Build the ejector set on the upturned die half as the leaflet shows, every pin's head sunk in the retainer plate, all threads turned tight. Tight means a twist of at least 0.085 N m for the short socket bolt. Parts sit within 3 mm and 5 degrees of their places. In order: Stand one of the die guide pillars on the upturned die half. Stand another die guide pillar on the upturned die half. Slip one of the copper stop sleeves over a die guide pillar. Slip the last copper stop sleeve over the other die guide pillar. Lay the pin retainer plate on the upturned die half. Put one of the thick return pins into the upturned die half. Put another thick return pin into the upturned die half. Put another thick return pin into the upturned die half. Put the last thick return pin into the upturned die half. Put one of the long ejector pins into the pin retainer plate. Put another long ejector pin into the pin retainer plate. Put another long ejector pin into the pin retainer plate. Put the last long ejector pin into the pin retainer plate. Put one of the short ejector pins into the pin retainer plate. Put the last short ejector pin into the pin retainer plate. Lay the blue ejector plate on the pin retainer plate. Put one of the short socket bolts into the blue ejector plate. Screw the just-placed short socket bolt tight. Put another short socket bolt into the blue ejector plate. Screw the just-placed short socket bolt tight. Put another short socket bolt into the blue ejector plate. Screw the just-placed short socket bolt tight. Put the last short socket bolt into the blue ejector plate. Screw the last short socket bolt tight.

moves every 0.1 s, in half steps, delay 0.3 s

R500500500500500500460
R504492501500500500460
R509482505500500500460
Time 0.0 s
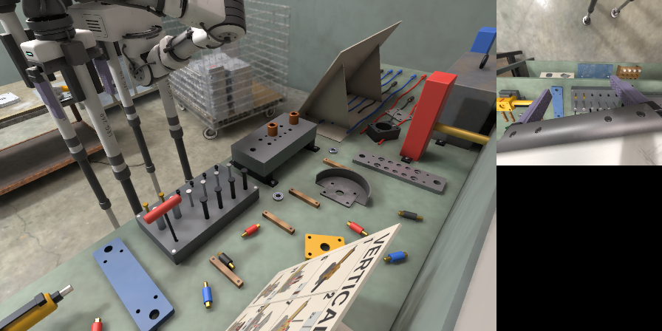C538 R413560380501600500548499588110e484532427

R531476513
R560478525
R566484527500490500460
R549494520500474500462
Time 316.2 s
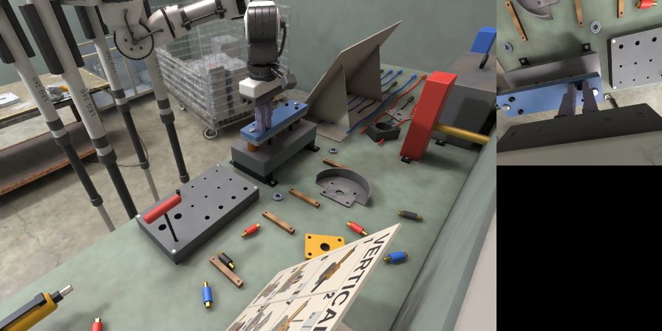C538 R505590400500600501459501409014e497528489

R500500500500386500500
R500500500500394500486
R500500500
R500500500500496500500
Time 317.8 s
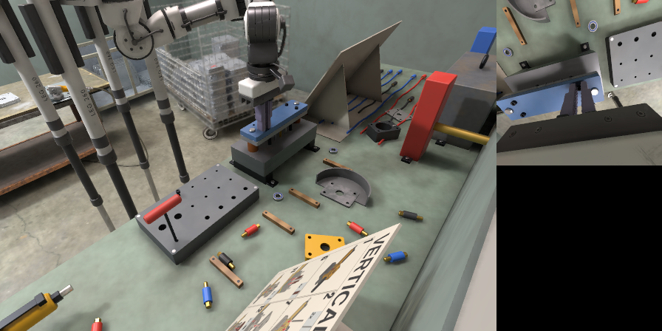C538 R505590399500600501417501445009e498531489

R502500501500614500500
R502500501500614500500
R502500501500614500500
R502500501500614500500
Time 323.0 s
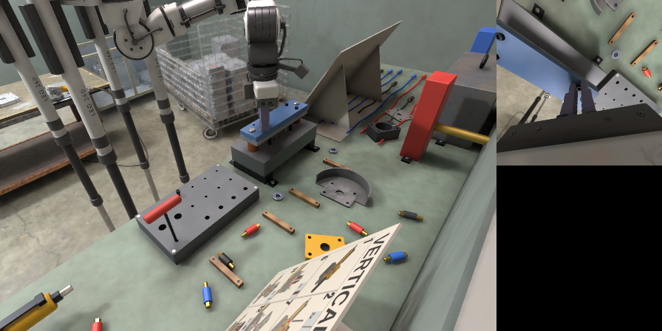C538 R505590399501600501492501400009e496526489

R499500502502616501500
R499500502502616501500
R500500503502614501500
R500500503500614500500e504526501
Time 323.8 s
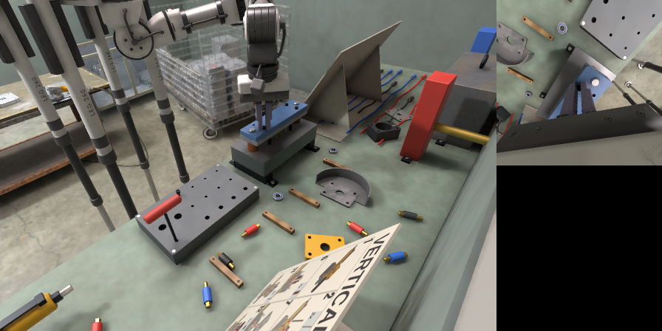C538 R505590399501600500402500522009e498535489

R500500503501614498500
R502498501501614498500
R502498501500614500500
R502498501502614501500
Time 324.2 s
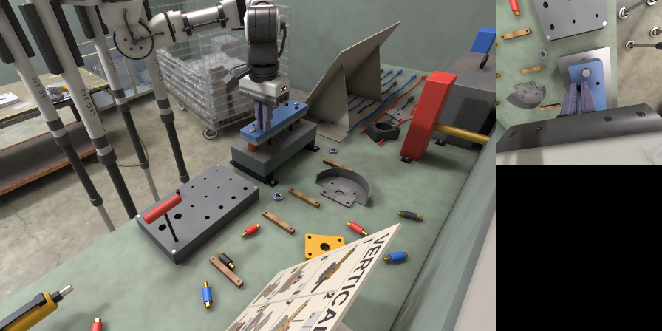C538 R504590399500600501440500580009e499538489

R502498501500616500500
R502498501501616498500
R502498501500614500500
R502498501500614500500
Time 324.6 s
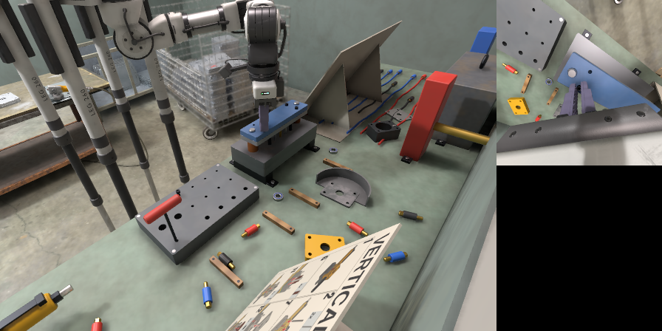C538 R504590399500600501516499599009e499540488

R502498501500606500510
R502498501500560500505
R502498501500504500500
R502498501498446499500e499500504
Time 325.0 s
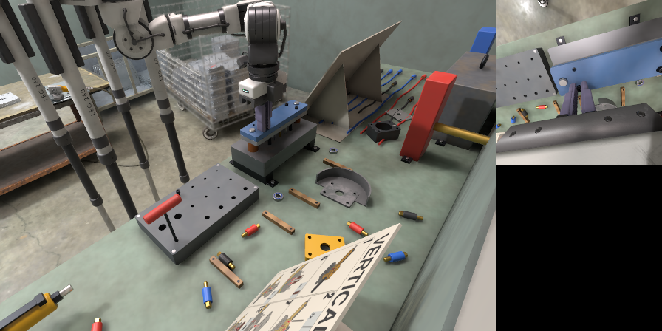C538 R504590399500600501585500553009e499542488

R502498501501408498500
R500502500500388500500
R498502499500386500500
R500500500500386500500
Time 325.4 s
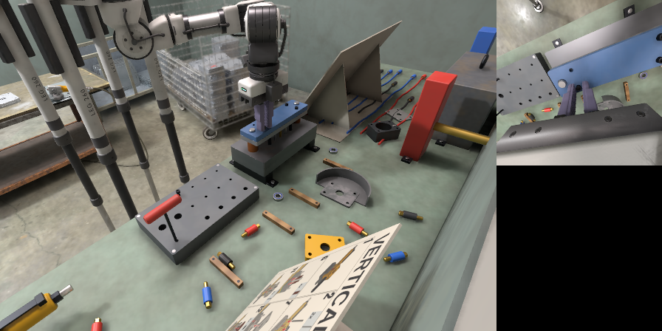C538 R505590400500600501564499577014e499542489

R500498500500386500500e499490502
R500500500500384500500
R500500500500384500500
R500500500500386500500
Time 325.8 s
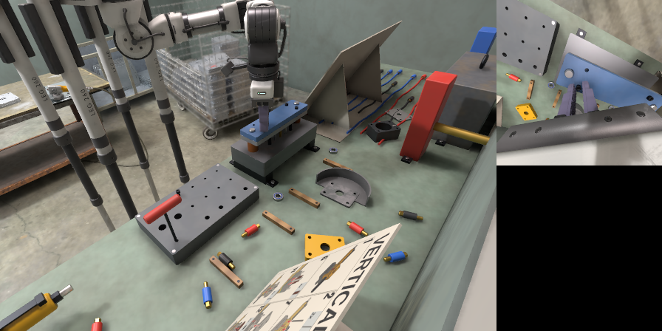C538 R505590400500600501480499598014e499539489

R498500499500386500500e499490502
R500500500500386500500
R500500500500386500500
R500500500498386499500
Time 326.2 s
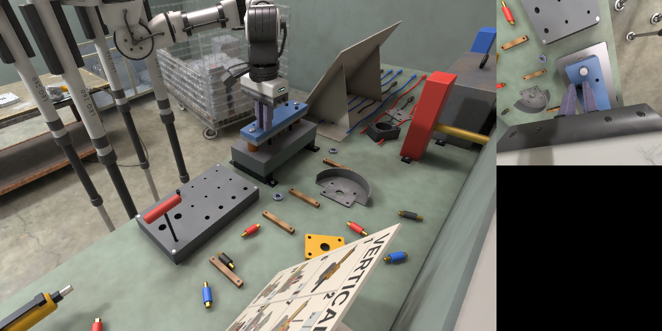C538 R505590400500600501421499561014e499537489

R498500499498386499500
R500500500500384500500
R500500500500384500500e498488499
R500500500500386500500
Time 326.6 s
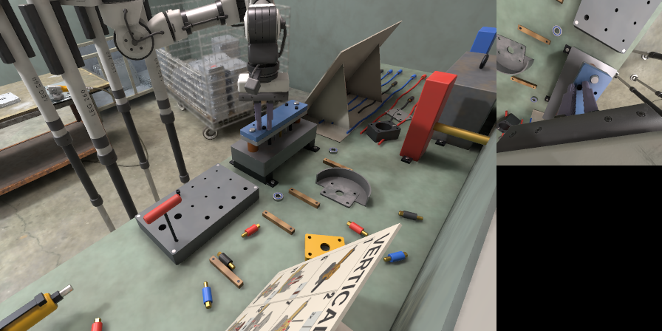C538 R505590400501600501403501476014e498533489

R500500500500386500500
R500500500500386500500
R500500500500386500500
R500500500500386500500
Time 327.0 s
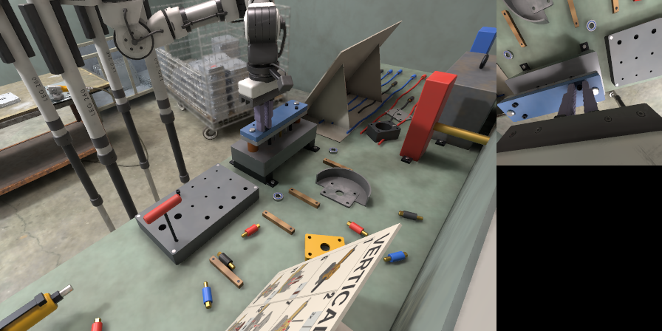C538 R505590400500600501442501419014e497530489

R500500500500386500500
R500500500500386500500e494478498
R498500499500394500486
R500500500
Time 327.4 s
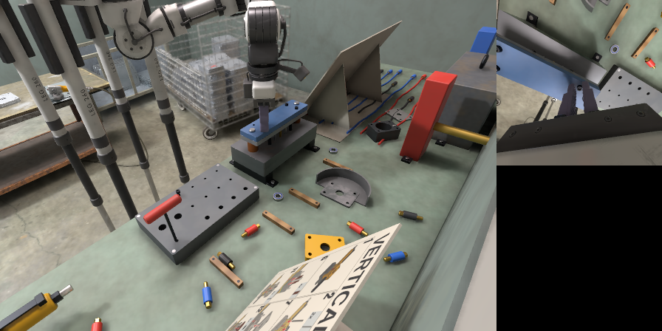C538 R505590400500600501518501402014e496525489

R500500500500496500500
R500500500500554500500
R500500500500592500500
R500500500500610500500
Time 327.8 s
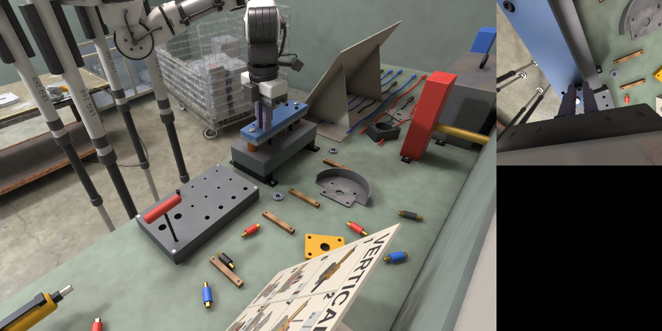C538 R505590399500600501558501418009e496522488

R500500500500614500500
R499500502500614500500
R499500502500614500500
R499500502500614500500
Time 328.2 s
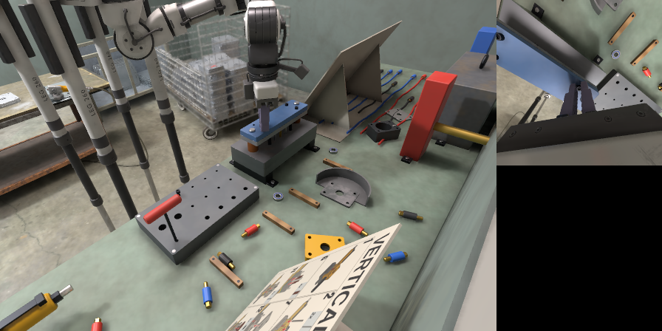C538 R505590399500600501491501400009e497526489

R499500502500614500500
R500500503500614500500
R500500503502616501500
R500500503502616501500
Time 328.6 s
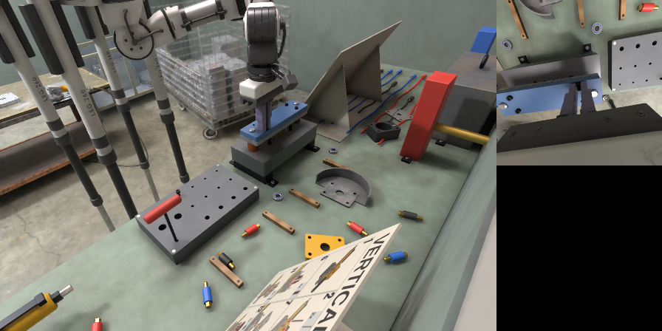C538 R505590399501600501422501437009e498531489

R500500503500614500500e504524498
R500500503500614500500
R500500503500614500500
R500500503500614500500
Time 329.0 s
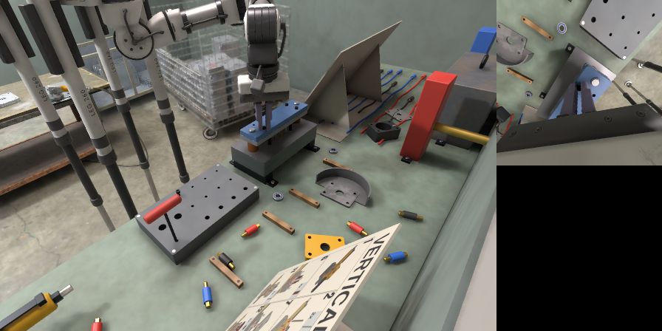C538 R505590399500600501403500522009e498535489

R502500501501614498500
R502500501501614498500
R502498501501614498500
R502498501502614501500
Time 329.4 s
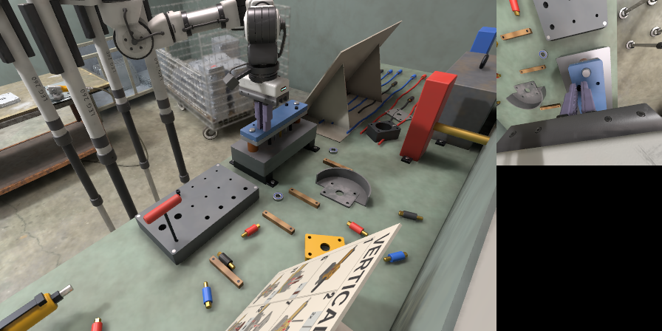C538 R505590399501600501448500586009e499538489

R502500501500614500500
R502498501500614500500
R502498501501616498500
R502498501501616498500
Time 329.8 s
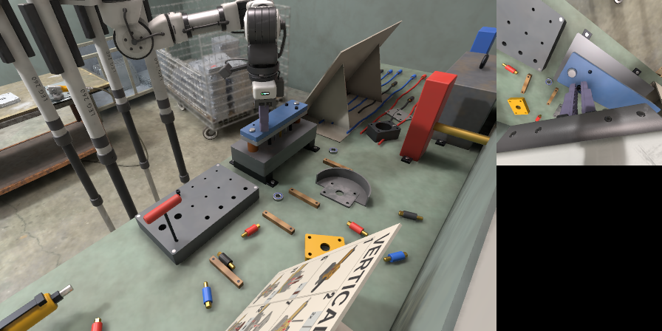C538 R505590399500600501526499597009e499540489

R502498501500608500500e501514498
R502498501500570500500
hold
hold
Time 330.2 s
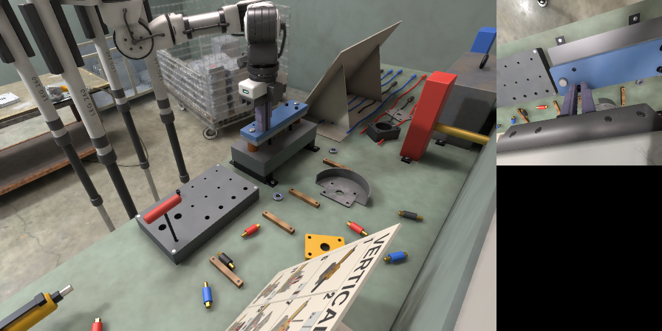C538 R505590399500600501582499558009e499543488

hold
R502498501500490500510
R502498501500474500505
R502498501500438500500
R502498501501406498500
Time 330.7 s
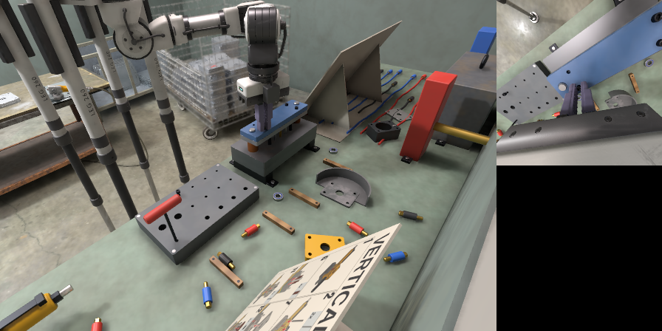C538 R505590399500600501588500547009e499543488

R502498501501388498500
R500500500500384500500
R500502500500384500500e499496504
R500500500500386500500
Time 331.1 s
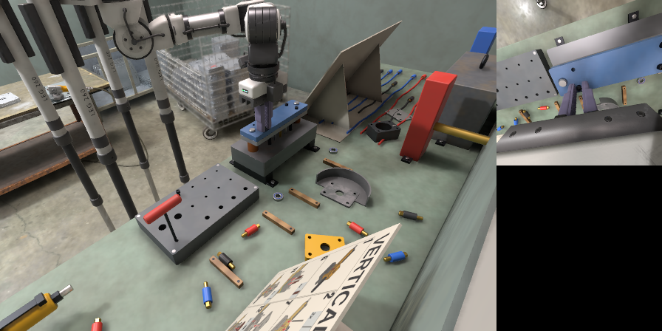C538 R505590400500600501557499582014e499541488

R498500499500386500500
R498500499498386499500
R499500502498386499500
R500500500500386500500
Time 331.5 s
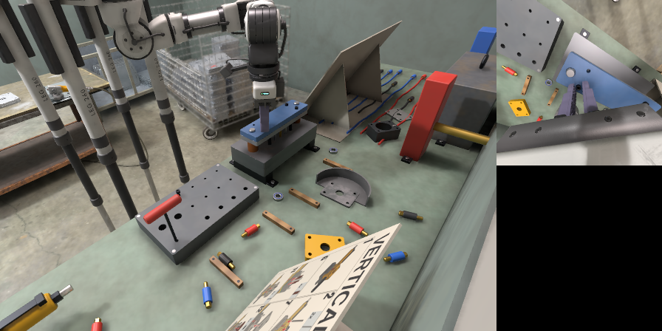C538 R505590399500600501470499595014e499539488

R500500500500386500500e499490502
R500500500500384500500
R500500500500384500500
R500500500500386500500
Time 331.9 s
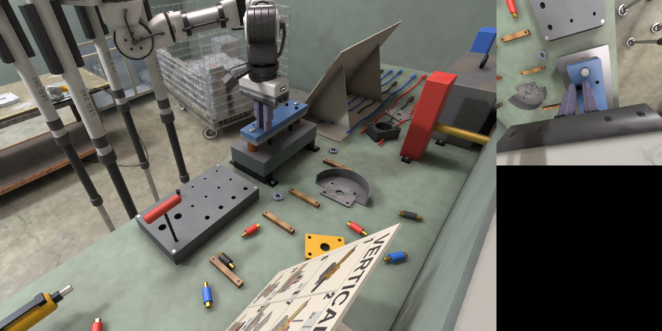C538 R505590400500600501415500553014e499536489

R500500500500386500500
R500500500500386500500
R498500499498386499500e497486500
R500500500498386499500
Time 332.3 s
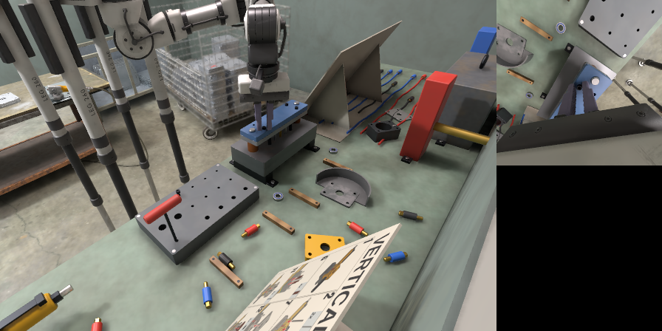C538 R505590400500600501403501476014e498533489

R500500500500386500500
R500500500500386500500
R500500500500386500500
R500500500500384500500
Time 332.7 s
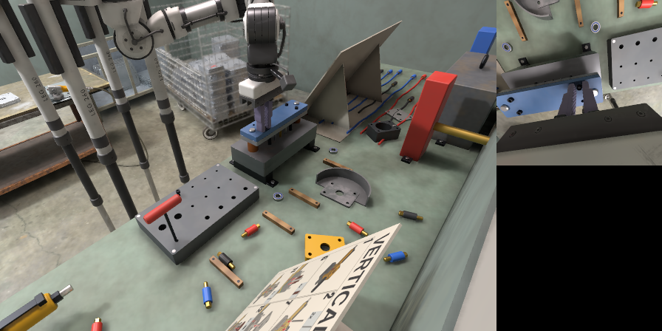C538 R505590400501600501450501413014e497529489

R500500500500384500500
R498498499500392500500e496482499
R500498500500430500500
R500500500
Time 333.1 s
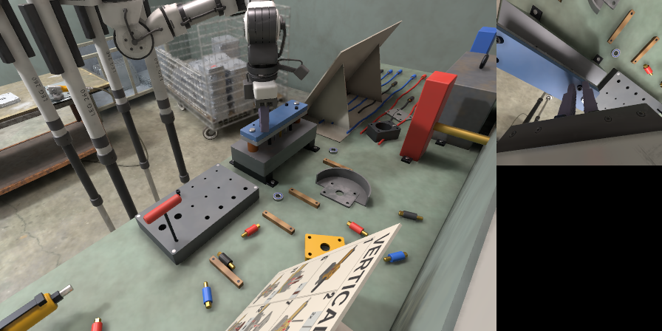C538 R505590400500600501538501407014e496524488

hold
hold
R500500500500510500486
R500500500500526500500
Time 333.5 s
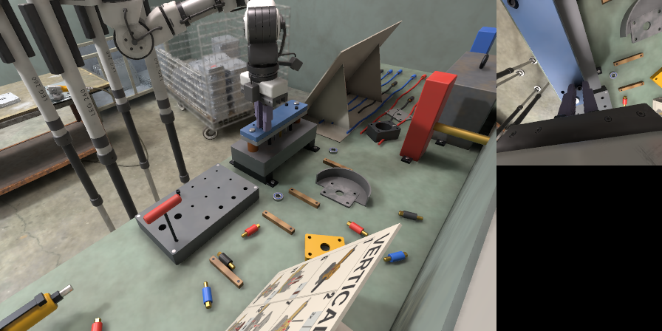C538 R505590400500600501564501423014e496523488

R500500500500560500500
R500500500500592500500
R500500500500610500500
R500500500500614500500
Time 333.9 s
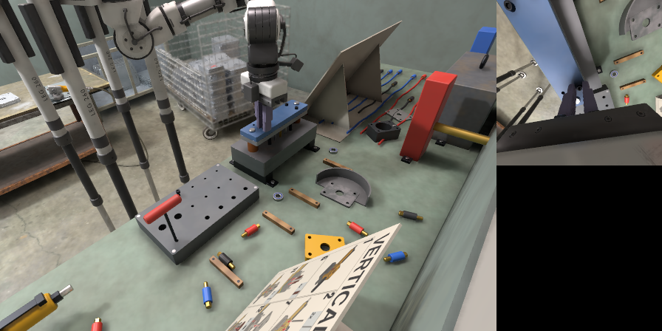C538 R505590400500600501554501416014e496524489

R500500500500614500500
R500500500500614500500
R500500500500614500500
R502500501500614500500
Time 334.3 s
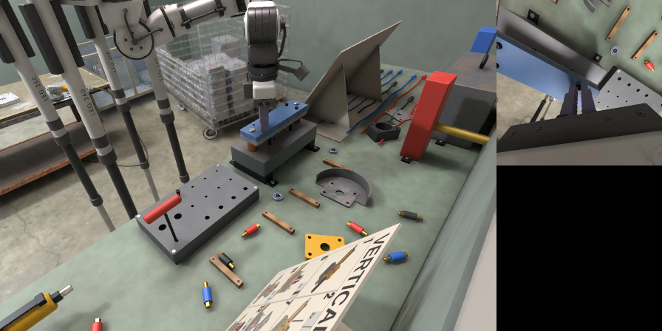C538 R505590399500600501481501402009e497528489

R502500501500616500500
R502500501500616500500
R502500501500614500500
R502500501500614500500
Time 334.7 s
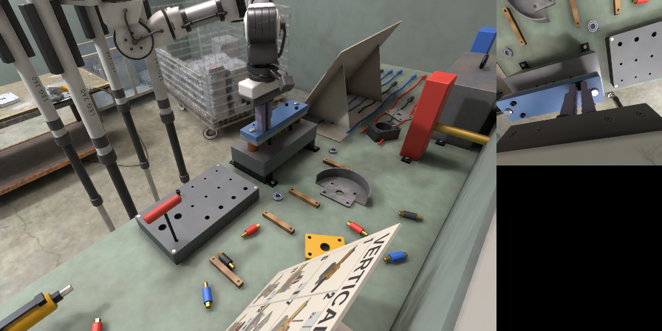C538 R505590399500600501416501445009e498532489

R502500501500614500500
R502500501500614500500e503522500
R502500501500614500500
R502498501500614500500
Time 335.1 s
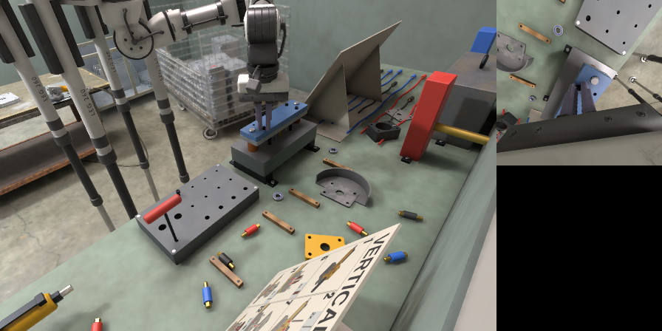C538 R505590399500600501403500523009e498536489

R502498501500616500500
R502498501501616498500
R502498501501614498500
R502498501500614500500
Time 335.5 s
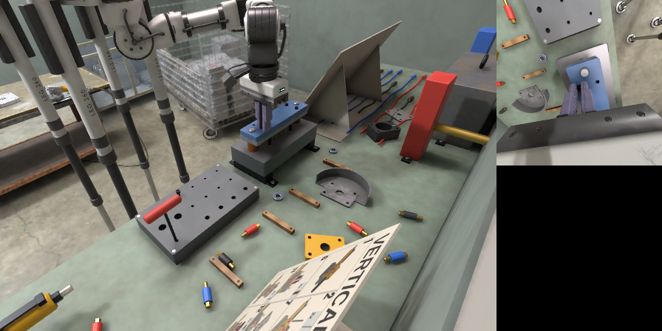C538 R505590399500600501458499591009e499539489

R502498501500614500500
R502498501500614500500
R500498503500614500500
R500498503500608500500
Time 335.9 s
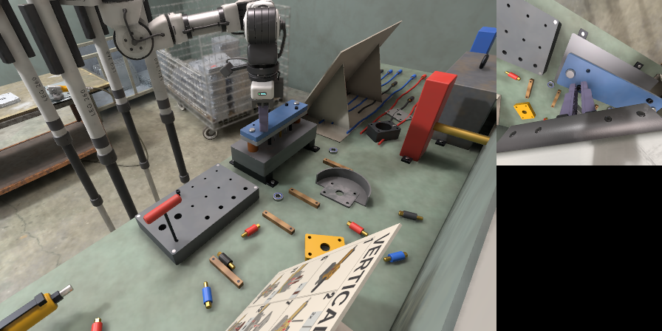C538 R505590399500600501536499593009e499542488

R500500500500486500500
hold
hold
hold
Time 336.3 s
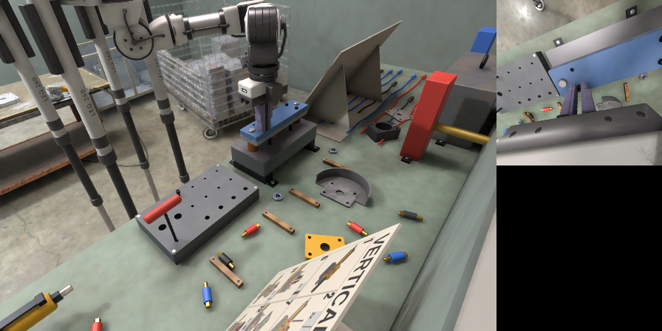C538 R505590399500600500577500564009e499543488

hold
R500500500500500500510
R500500500500500500507
hold
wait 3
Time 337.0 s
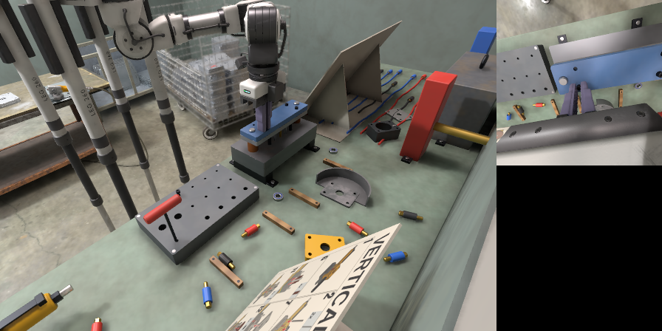C538 R505590399500600501565500576008e499542488

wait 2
R500488500
R494474498500500500506
R470468483500498500500
R449474470500494500500
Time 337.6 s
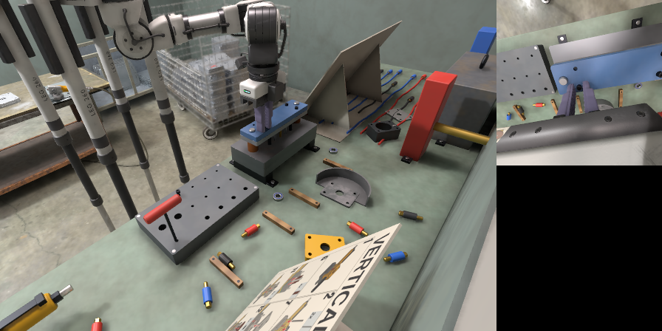C538 R505590399500600501565500576015e499542488

R452484470500484500500
R467494480500470500500
R476502485500462500500
R475504484500462500500
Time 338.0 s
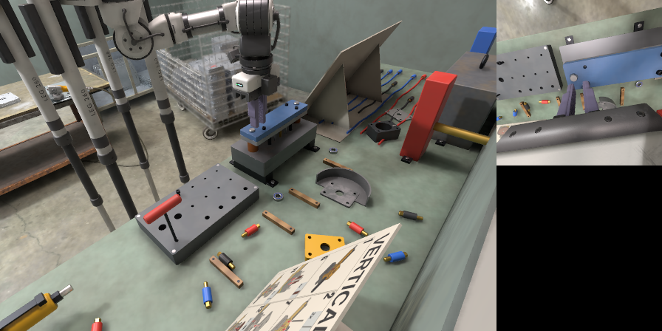C538 R498585395500600500562500578021e500538484

R464506477500462500500
R452506470500462500500
R446508468500462500500
R446508468500462500500e503498456
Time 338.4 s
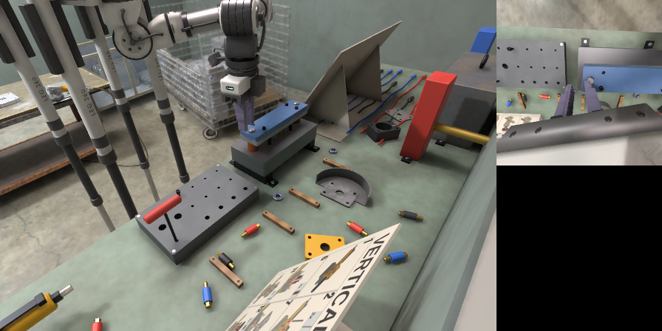C538 R493585392501600501541499591021e500536480

R448508469500462500500
R452506470500462500500
R457506474500462500500
R463506476500462500500
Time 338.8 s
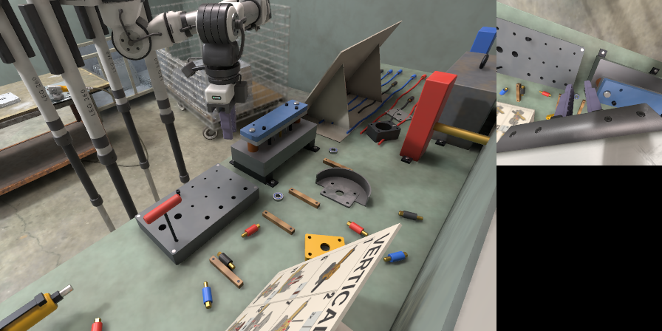C538 R482586385501600501515499599021e501535471

R466506479500462500500
R468508478499462502500
R469508481499462502500
R470508483500462500500
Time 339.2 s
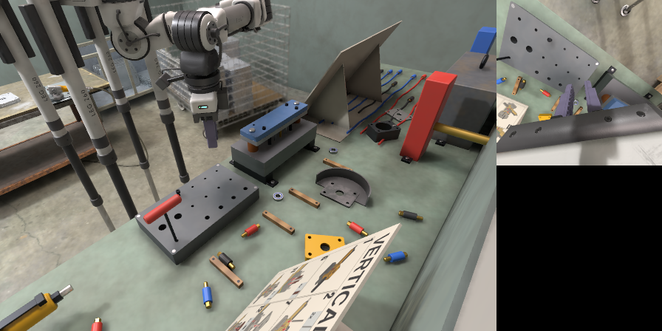C538 R473588380501600501488499599021e501533464

R472508484500462500500
R471512481500464500500
R455524472500474500500
R442540464500484500500
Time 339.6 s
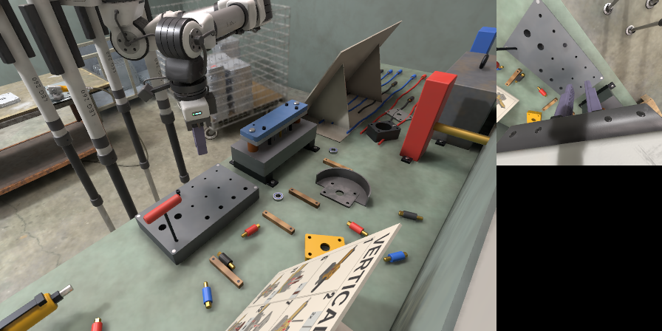C538 R466589375501600501459499591021e500531458

R442558464
R454568471
R473560482
R490542494
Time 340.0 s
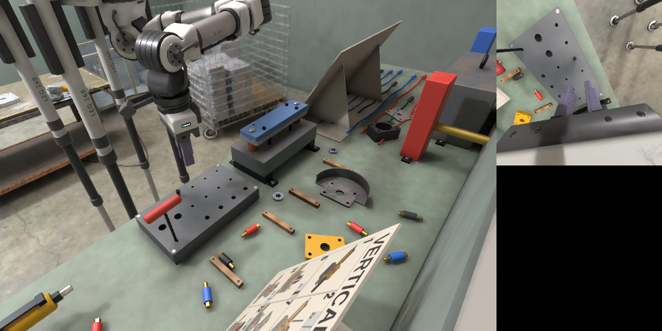C538 R456597369501600501447499585021e499533447

R498520499
hold
R500500500
hold
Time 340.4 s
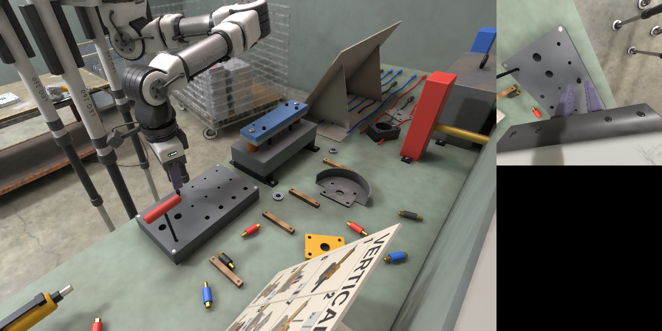C538 R453606367501600501447500585021e498538443

R500502500
R500510500
R500522500
R501526498e503522500
R501522498
R500512500
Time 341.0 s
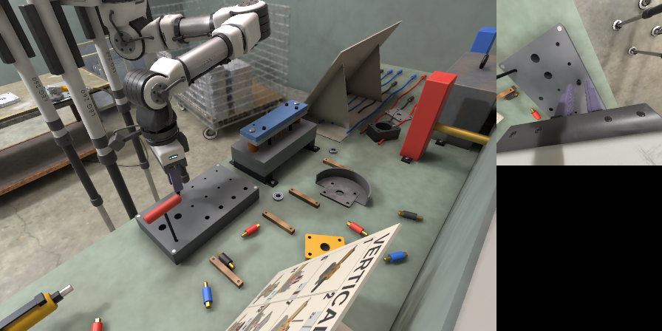C538 R453608367501600501447500585021e499539443

hold
hold
R500500500500500500479
hold
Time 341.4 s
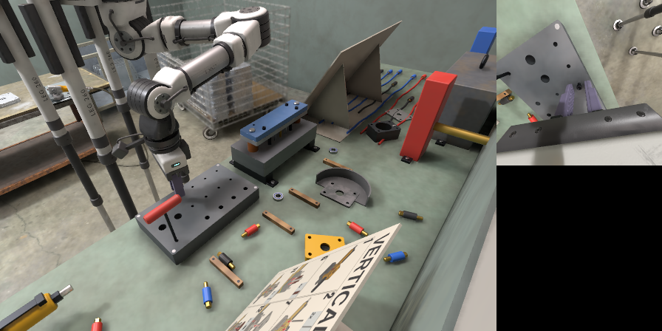C538 R453612367501600501447500585021e499541443

hold
hold
hold
hold
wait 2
